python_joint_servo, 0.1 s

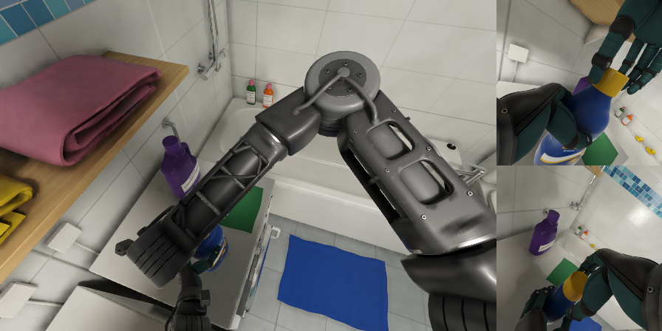R joints 105 21 -113 116 74 -99 146, 443 -83 338, 0 -1 -100, 62 -78 0, 68, tips 13 6 125, 21 89 125, 4 88 126, -12 88 122. L joints -3 14 -45 115 -18 -38 99, 438 -84 233, 28 -83 -47, -95 -32 0, 58, tips 17 -15 124, 19 -88 126, 3 -88 126, -13 -86 121. Torso joints 567. Base. Camera 216 -48 872, 45 -39 -81, -65 -76 0
right.servo_j([1.836, 0.366, -1.975, 2.033, 1.291, -1.726, 2.542])
right.gripper.move(0.068)
right.move_thumb(0.013, 0.006, 0.125)
right.move_index(0.021, 0.089, 0.125)
right.move_middle(0.004, 0.088, 0.126)
right.move_ring(-0.012, 0.088, 0.122)
left.servo_j([-0.059, 0.247, -0.779, 1.999, -0.313, -0.663, 1.736])
left.gripper.move(0.058)
left.move_thumb(0.017, -0.015, 0.124)
left.move_index(0.019, -0.088, 0.126)
left.move_middle(0.003, -0.088, 0.126)
left.move_ring(-0.013, -0.086, 0.121)
torso.move(0.567)
base.move(0.000, 0.000, 0.000)

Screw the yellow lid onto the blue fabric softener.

right.servo_j([1.861, 0.378, -1.948, 2.036, 1.318, -1.746, 2.520])
right.gripper.move(0.067)
right.move_thumb(0.014, 0.006, 0.125)
right.move_index(0.021, 0.087, 0.125)
left.servo_j([-0.054, 0.249, -0.777, 1.997, -0.306, -0.662, 1.735])
left.gripper.move(0.043)
left.move_thumb(0.019, -0.046, 0.116)
left.move_index(0.019, -0.072, 0.125)
left.move_middle(0.004, -0.077, 0.124)
left.move_ring(-0.013, -0.082, 0.121)
